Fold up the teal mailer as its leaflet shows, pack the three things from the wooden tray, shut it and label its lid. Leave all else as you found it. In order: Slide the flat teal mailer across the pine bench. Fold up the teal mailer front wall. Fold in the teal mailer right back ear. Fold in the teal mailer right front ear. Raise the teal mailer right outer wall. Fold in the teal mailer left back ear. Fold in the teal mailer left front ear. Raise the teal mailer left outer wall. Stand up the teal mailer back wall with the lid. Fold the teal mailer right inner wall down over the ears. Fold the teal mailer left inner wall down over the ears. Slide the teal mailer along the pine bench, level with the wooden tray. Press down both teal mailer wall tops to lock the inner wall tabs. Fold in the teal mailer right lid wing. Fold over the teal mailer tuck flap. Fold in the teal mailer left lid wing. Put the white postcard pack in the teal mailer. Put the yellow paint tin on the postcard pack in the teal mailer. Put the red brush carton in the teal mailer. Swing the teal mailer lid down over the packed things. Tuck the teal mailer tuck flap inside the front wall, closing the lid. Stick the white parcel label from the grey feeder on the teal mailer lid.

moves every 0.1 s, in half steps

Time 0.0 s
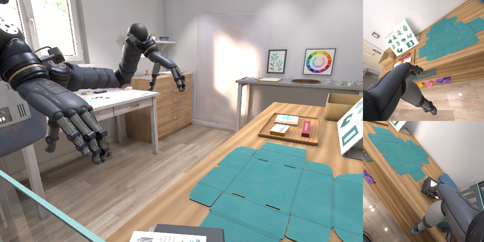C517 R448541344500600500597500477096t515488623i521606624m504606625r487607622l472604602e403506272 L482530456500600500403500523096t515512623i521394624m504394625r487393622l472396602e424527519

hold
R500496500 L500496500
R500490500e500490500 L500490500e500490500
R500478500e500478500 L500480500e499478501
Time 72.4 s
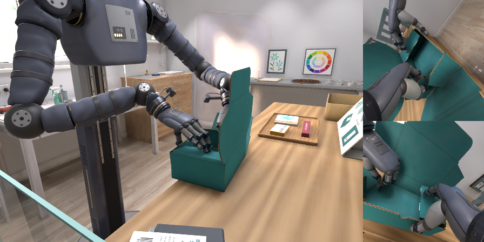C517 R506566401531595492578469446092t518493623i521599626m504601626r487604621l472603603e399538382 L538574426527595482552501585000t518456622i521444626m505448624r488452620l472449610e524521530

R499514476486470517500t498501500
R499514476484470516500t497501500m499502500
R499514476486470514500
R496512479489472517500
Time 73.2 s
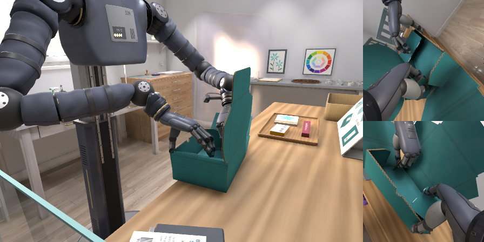C517 R503568394515597483598483491094t516493623i521599626m503606625r487605621l472603603e402525363 L538574426527595482552501585000t518456621i521444626m505448624r488452620l472449610e524521530

R489500486493468518500m501498501
R490500484494470517500m501497501
R490502484493470516500t497502500m501496501
R493504484493468510500m500495501
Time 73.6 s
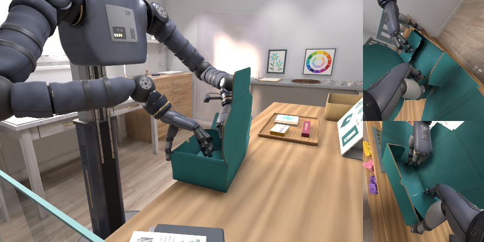C517 R501568392508598480599495515095t516493623i521599626m504606625r487604621l472603603e404518355 L538574426527595482552501585000t518456621i521444626m505448624r488452620l472449610e524521530

R497506483493466504500m500495501
R499506482493464501500t498502501
R497508483494464500500t500498501m500496500
R497508486494464500500t502496501i501505499
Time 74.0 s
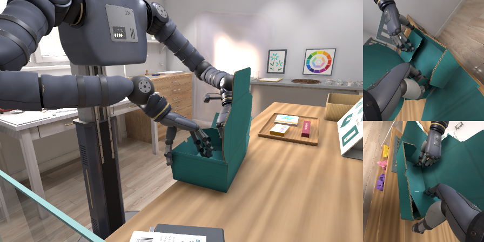C517 R500568389514596478591497541093t513494624i520600626m504604626r487604621l472603603e403511350 L538574426527595482552501585000t518456621i521444626m505448624r488452620l472449610e524521530

R497508486494466500500t502496500
R499506490497476500500i501504499
R500504494i500501500
Ri500499500m501497500
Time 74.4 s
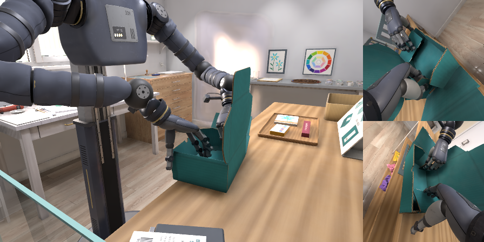C517 R500569387519596478583497556096t515491624i521605624m503604625r487604621l472603603e403506347 L538574426527595482552501585000t518456621i521444626m505448624r488452620l472449610e524521530

hold
Rt500503501i500497501m502496501r500497500l500499501
R507504496500492503500t500506501i500492501m501493501r500494500l500496502
R516504493501482504500m500494500r500494500l500497502
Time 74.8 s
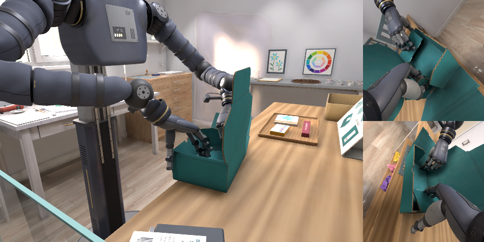C517 R500569387518596478581498558094t515493625i521602625m504602625r487601621l472601604e404505346 L538574426527595482552501585000t518456621i521444626m505448624r488452620l472449610e524521530

R521504490501476504500m500495500r500494500
R523504489501474504500t500502499i500495500m500495500r500494500l500498501
R525504489503474506500t500503499i500495500m500494500r500494500l500496502
R525504489503474506500i499500500m500499500r500494500l500495502
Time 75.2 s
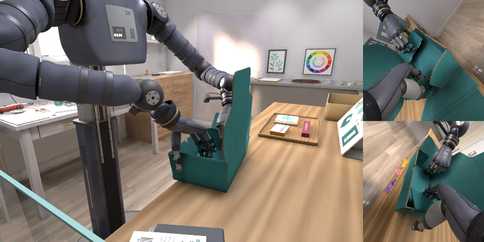C517 R504569386519597484569499573082t515498624i522595625m504595625r487593621l472597606e411500344 L538574426527595482552501585000t518456621i521444626m505448624r488452620l472449610e524521530

R525504489501476504500t500505500i499501500m500501500r500494500l500495502
R525504489500476506500t500506500r500494500
R524504490501476504500t500506500m500501500r500494500l500494502
R523504492501476504500t500506500r500494500l500492501e535496504
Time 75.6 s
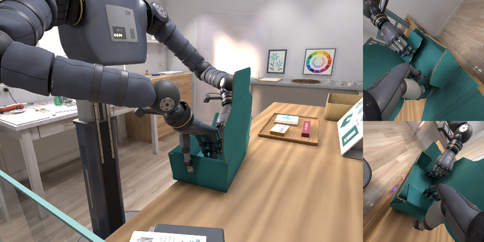C517 R509570384519598488554500584078t515504624i521597625m504596625r487586621l472591608e418499344 L538574426527595482552501585000t518456621i521444626m505448624r488452620l472449610e524521530

R521506496500484503500t500506500r500495500e530498504
R517510500500492503500t500505500r500495500l500495500
R513512504t500505500r500500501l500495500
R511512503500500500500t500505500l500495500
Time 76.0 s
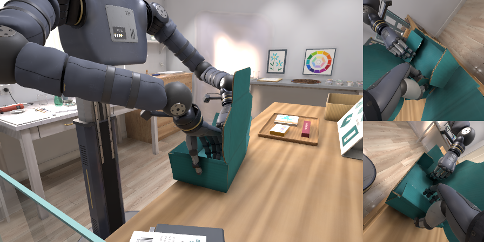C517 R512571385518598491547500588071t515510624i521597625m504596625r487581621l472582609e424499345 L538574426527595482552501585000t518456621i521444626m505448624r488452620l472449610e524521530

R508512500l500495500
R507514499t500507500i500495501m500497500r500508500l500512499
R506516497
R504516496
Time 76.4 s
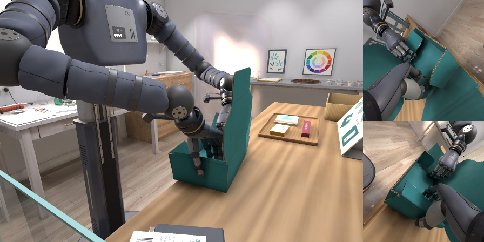C517 R513572384519598490547500588067t515512624i521593626m504594625r488588622l472590609e424500346 L538574426527595482552501585000t518456621i521444626m505448624r488452620l472449610e524521530

R503516497t500507500i500498500m500498500r500501500l501501500
R503516497t500507500i500497500r500498500
R501516496t500508499
R500518494m500497500r500497500 L497522503
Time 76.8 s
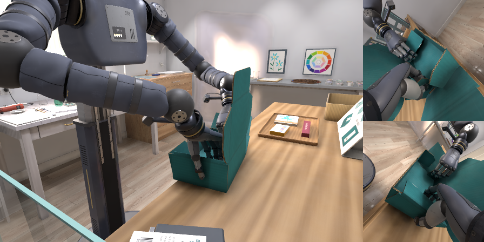C517 R513574384519598491547499588065t515513624i521591626m504594625r487589621l473591609e424501346 L538574426527595482552501585000t518456621i521444626m505448624r488452620l472449610e524521530

R500520492t501508499i500498500l500499500
R499522490r500496501
R497522489t501507500
R496524487t501507500i500497500m499496500
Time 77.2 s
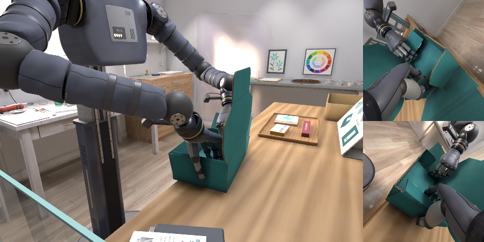C517 R513575384520598491546498589063t515515624i521591626m505594625r487591621l473590609e424501346 L538574426527595482552501585000t518456621i521444626m505448624r488452620l472449610e524521530

R494526486t501507500l500499500
R494526483
R493526482t500508499i500496500r501497501
R492526477
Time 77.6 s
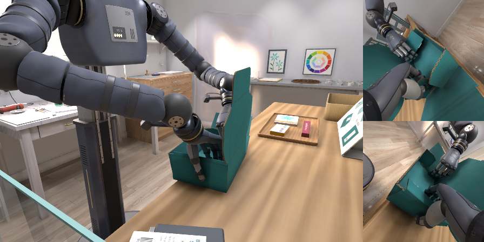C517 R513575383521597492546498589061t515517624i521591625m504594625r487593620l473589609e423502346 L538574426527595482552501585000t518456621i521444626m505448624r488452620l472449610e524521530

R490528476
R490526476t501507500i500494501r501496501
R492526477t501507499i500492501m500494500
Rt501507499i500491501r501494502
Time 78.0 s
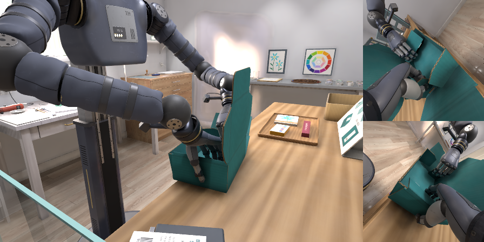C517 R512576382521597492546498589059t515520624i521594625m504593625r487599620l473589609e422502346 L538574426527595482552501585000t518456621i521444626m505448624r488451620l472449610e524521530

Rt501509499i500489501r501493502l500499501 Lt503469482m500511495r501503499
Rt501509499i500487501l500498501
Rt502510498r500494501l500497501
Rt502511498i500486501l500498501
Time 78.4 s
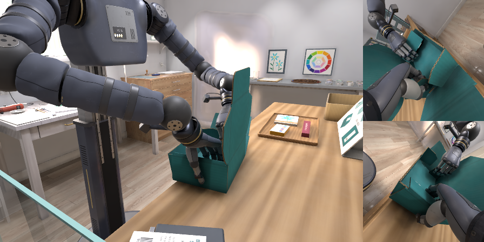C517 R512577381520598491546499589056t515521624i521594625m504590625r487599621l473589609e423502347 L538574426527595482552501585000t518456622i521444626m504448624r488452620l472449610e524521530

Rt502512497
Rt502513497i500486501m500498500
R497516489t502514497i500485501m500497500r500493501l500499500
R497516492
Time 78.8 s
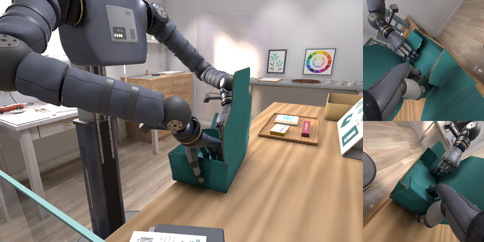C517 R512577381520598491546499589055t515522623i521593625m505590625r487599621l473589609e423502347 L538574426527595482552501585000t518456622i521444626m504448624r488452620l472449610e524521530

R499514493t502517496i500484501
R499514493t503521495i500481500m499495500l500497501
Rt503522494
R499514493t503524494i500481500
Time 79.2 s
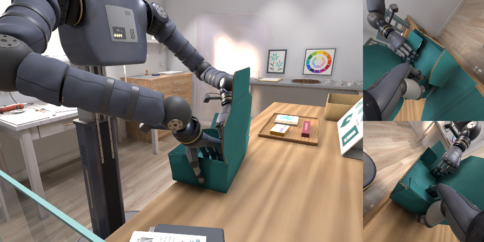C517 R512577382519598491547499588053t514521624i521591624m504587625r487598621l473589609e423502347 L538574426527595482552501585000t518456622i521444626m504448624r488452620l472449610e524521530

Rt504525494m500496500r500493501
Rt504527493
hold
Rt504529491i500481500l501499500
hold
Rt504531490i499480500m499496499l501498500
hold
Rt504532489i499478500m499495500r500493501l500497501
Rt505533489l500496501
Rt505534488i500477500m500495500r500492501
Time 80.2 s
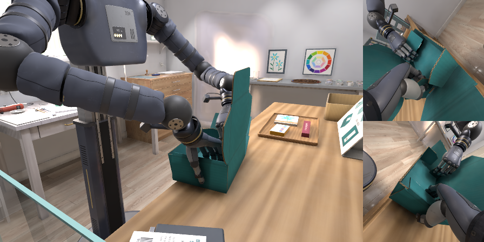C517 R512577382519598490546500589051t515522624i521590624m504586625r487598621l473588609e423502347 L538574426527595482552501585000t518456622i521444626m504448624r488452620l472449610e524521530

Rt505535487l501497501
Rt505537486i500476499m500494499
hold
Rt505538485i500475499l501498501
hold
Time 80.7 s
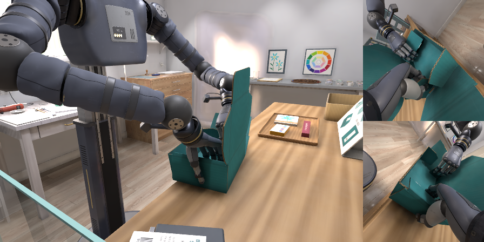C517 R512577382519598490546500589051t515522624i521590624m505585625r487598621l473589609e423502347 L538574426527595482552501585000t518456622i521444626m504448624r488452620l472449610e524521530

hold
Ri500507500m500510500r500507500l496504499
Ri499508500m500516500l495501500
Ri499507499m500517499r500508499l496499501
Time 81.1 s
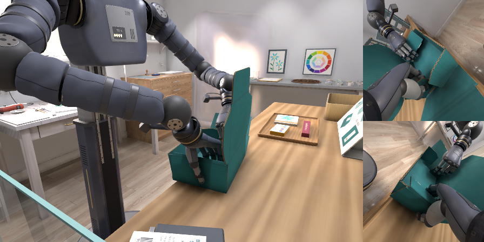C517 R512577380519598490547500588056t515527623i521601623m505595625r487605621l472593608e423502346 L538574426527595482552501585000t518456622i521444626m504449624r488452620l472449610e524521530

Rt505532487i500499502m500515498r500506500l498492503
Rt505529488i501492504m500501500r501503501l498489503 Lt502469482r500501500
Rm500492501r501499502
R506512506i500488503m500489501r500496501 L501522507
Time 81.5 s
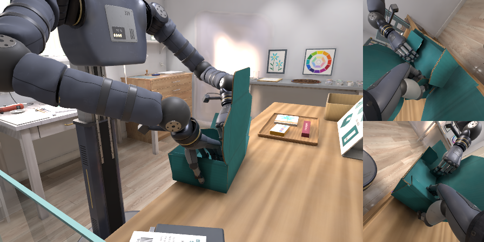C517 R511577380520598490546500589060t515529623i521607623m505602625r488610621l471594608e422502346 L538574426527595482552501585000t518456622i521444626m504449624r488452621l472449610e524521530

R506512506
L501522504
R504512504
hold
hold
